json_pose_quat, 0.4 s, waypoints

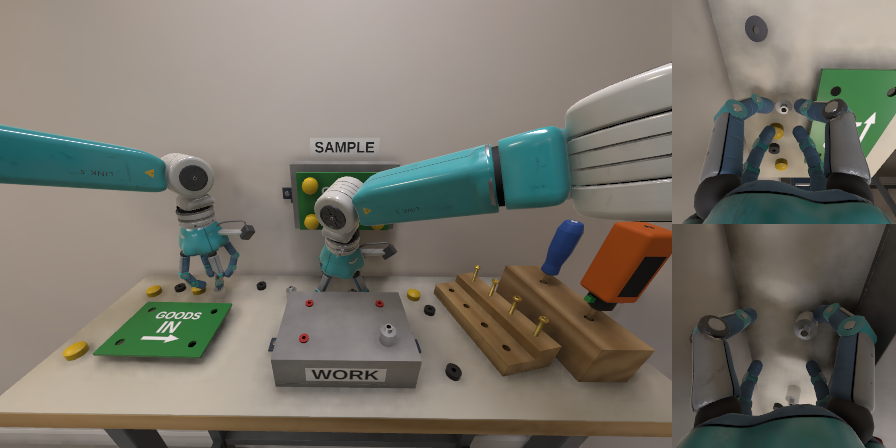R 551 -12 23, 27 -1 -96, -67 71 -20, 82, tips 0 -46 123, 48 0 123, 0 50 123, -48 0 123. L 544 253 49, 0 0 -100, -72 -70 0, 34, tips 0 24 123, 24 0 123, 0 -24 123, -24 0 123. Base. Head 0 25. Camera 168 0 348, 91 0 -42, 0 -100 0
{"right": {"position": [0.551, -0.012, 0.023], "rotation": [0.125, -0.376, 0.917, -0.055], "gripper": 0.082, "thumb": [0.000, -0.046, 0.123], "index": [0.048, 0.000, 0.123], "middle": [0.000, 0.050, 0.123], "ring": [-0.048, 0.000, 0.123]}, "left": {"position": [0.544, 0.253, 0.049], "rotation": [0.001, 0.921, -0.390, 0.001], "gripper": 0.034, "thumb": [0.000, 0.024, 0.123], "index": [0.024, 0.000, 0.123], "middle": [0.000, -0.024, 0.123], "ring": [-0.024, 0.000, 0.123]}, "base": [0.000, 0.000, 0.000], "head": [0.000, 0.436]}

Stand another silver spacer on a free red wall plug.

{"right": {"position": [0.553, -0.012, 0.020], "rotation": [0.127, -0.374, 0.917, -0.055], "gripper": 0.056, "thumb": [0.000, -0.035, 0.123], "index": [0.030, 0.000, 0.123], "middle": [0.000, 0.031, 0.123], "ring": [-0.030, 0.000, 0.123]}, "left": {"position": [0.545, 0.253, 0.049]}, "head": [-0.001, 0.436]}
